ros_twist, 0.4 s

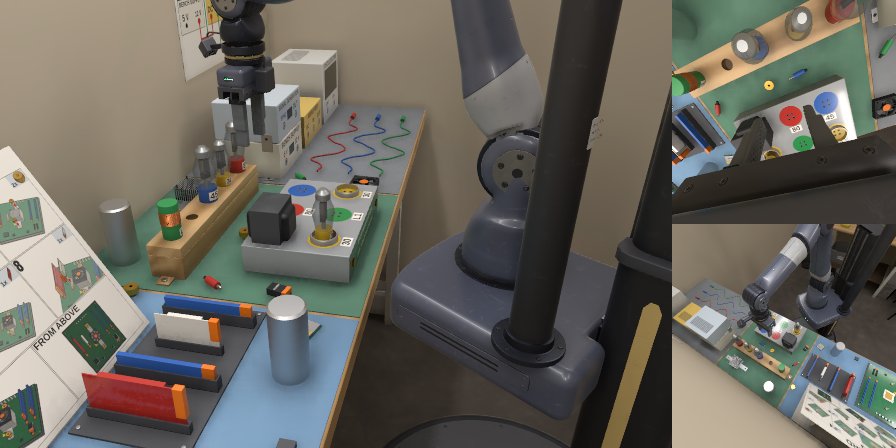R 480 170 191, 0 0 -100, 45 -89 0, 51. Base. Camera -297 705 517, 64 -60 -48, -69 -72 -2

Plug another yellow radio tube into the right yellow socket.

twist: {linear: {x: 0.213, y: 0.000, z: -0.006}, angular: {x: 0.01, y: 0.00, z: -0.11}}
gripper: {position: 0.051}
cmd_vel: {linear: {x: 0.000, y: 0.000}, angular: {z: 0.000}}
